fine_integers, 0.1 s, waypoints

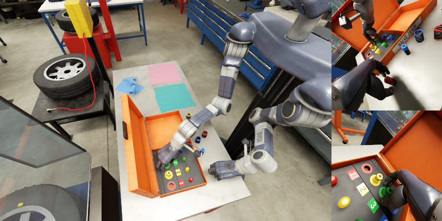R 537 129 44, 5 0 -100, 93 37 5, 37, tips 14 22 125, 24 72 125, 6 76 125, -10 40 61, -22 40 55. L 300 233 41, 0 0 -100, -94 34 0, 37, tips 15 -21 124, 24 -73 125, 6 -73 125, -10 -40 66, -21 -39 60. Base. Camera 609 397 817, -16 -61 -77, -97 26 -1
53729,12909,4382,17357,25687,412,3703,1447,2233,12454,2439,7226,12495,643,7648,12524,-1009,4015,6108,-2197,3977,5505,30026,23301,4069,-18019,25709,-36,3717,1489,-2114,12434,2362,-7324,12548,627,-7340,12546,-990,-4019,6603,-2103,-3892,5967,0,0,0

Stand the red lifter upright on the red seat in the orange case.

53723,12922,4411,17385,25762,286,3382,1509,2231,12458,2373,7137,12493,598,7080,12522,-1042,4041,6227,-2103,3880,5829,30057,23283,4120,-18020,25709,-37,3644,1498,-2097,12436,2356,-7238,12544,621,-7255,12539,-994,-4029,6617,-2074,-3891,5967,35,-10,-1
